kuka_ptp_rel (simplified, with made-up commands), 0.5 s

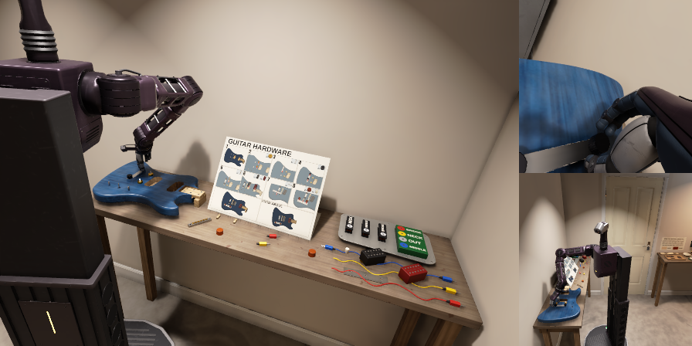R joints 87 24 -135 104 17 -41 103, 473 -34 83, 0 0 -100, 89 45 0, 29, tips 12 18 104, 20 60 105, 6 60 106, -9 34 55, -18 33 50. Torso joints 835. Base. Camera -690 -499 657, 90 -4 -44, -1 -100 7

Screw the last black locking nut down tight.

PTP_REL {A1 3.27, A2 -5.07, A3 -7.99, A4 -20.25, A5 -13.91, A6 52.70, A7 -23.97}
GRIP(29.1)
